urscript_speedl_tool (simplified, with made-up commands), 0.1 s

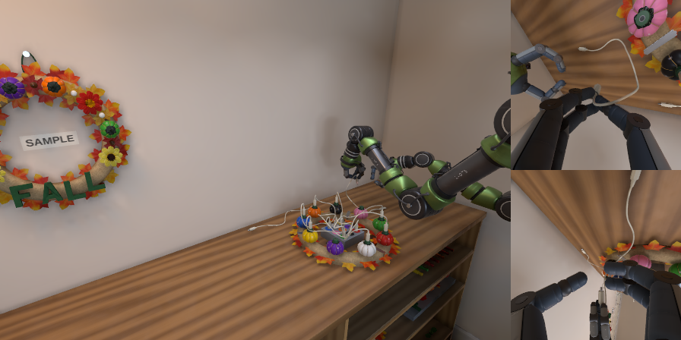R 562 477 1218, -73 68 4, 28 35 -89, 21, tips 0 -20 129, 12 18 130, -12 19 131. L 453 428 1169, 40 80 44, -87 49 -10, 0, tips 0 4 145, 12 -10 147, -12 -1 145. Base. Camera 630, -1 31 95, 100 3 0

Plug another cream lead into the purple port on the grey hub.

right: speedl(in_tool([0.036, 0.044, 0.008, -0.22, 0.61, 0.11]), a=5)
right: rq_move(212)
right: set_thumb([0.000, 0.000, 0.000])
right: set_index([0.000, 0.000, 0.000])
right: set_middle([0.000, 0.000, 0.000])
left: speedl(in_tool([0.132, 0.084, -0.081, -0.35, 0.27, 0.24]), a=5)
left: rq_move(255)
left: set_thumb([0.000, -0.024, -0.017])
left: set_index([0.000, 0.018, -0.012])
left: set_middle([0.000, 0.023, -0.014])
set_base([0.000, 0.000, 0.00])
